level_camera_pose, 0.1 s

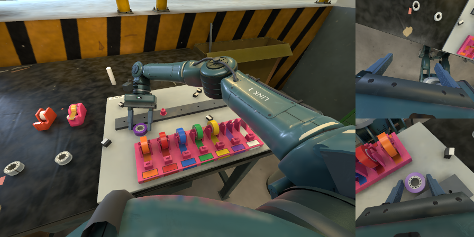R -141 384 341, -4 71 -71, -100 0 5, 60. L -409 106 35, 0 100 0, 93 0 37, 110. Base. Head -22 45. Camera 419, 0 70 71, 100 0 0
R465596335496571429400500505060 L398527259500600500593500537110 B500500500 E500500

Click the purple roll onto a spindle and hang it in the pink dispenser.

R465596335496571429400500505020
